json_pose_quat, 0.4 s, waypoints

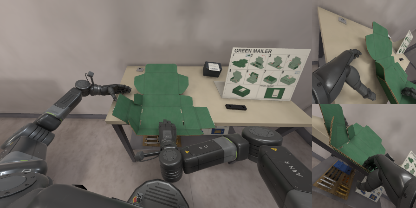R 355 52 882, 40 8 -91, 89 20 40, 55, tips 15 12 124, 21 82 126, 4 83 125, -12 83 122, -27 85 109. L 528 322 935, -15 -92 -37, -98 9 19, 96, tips 15 26 115, 21 -120 115, 3 -120 117, -12 -121 113, -28 -117 92. Base. Head 13 45. Camera 90 21 1385, 66 16 -73, 23 -97 -1
{"right": {"position": [0.355, 0.052, 0.882], "rotation": [0.131, 0.612, 0.764, 0.160], "gripper": 0.055, "thumb": [0.015, 0.012, 0.124], "index": [0.021, 0.082, 0.126], "middle": [0.004, 0.083, 0.125], "ring": [-0.012, 0.083, 0.122], "little": [-0.027, 0.085, 0.109]}, "left": {"position": [0.528, 0.322, 0.935], "rotation": [0.463, 0.596, -0.574, 0.318], "gripper": 0.096, "thumb": [0.015, 0.026, 0.115], "index": [0.021, -0.120, 0.115], "middle": [0.003, -0.120, 0.117], "ring": [-0.012, -0.121, 0.113], "little": [-0.028, -0.117, 0.092]}, "base": [0.000, 0.000, 0.000], "head": [0.228, 0.782]}

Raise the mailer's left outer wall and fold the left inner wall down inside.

{"right": {"position": [0.356, 0.052, 0.885], "rotation": [0.115, 0.615, 0.768, 0.139], "gripper": 0.046, "thumb": [0.015, 0.017, 0.124], "index": [0.021, 0.077, 0.126], "middle": [0.004, 0.078, 0.125], "ring": [-0.012, 0.078, 0.122], "little": [-0.027, 0.079, 0.109]}, "left": {"position": [0.530, 0.312, 0.935], "index": [0.021, -0.120, 0.116], "middle": [0.004, -0.120, 0.117], "ring": [-0.012, -0.120, 0.113]}, "head": [0.216, 0.779]}
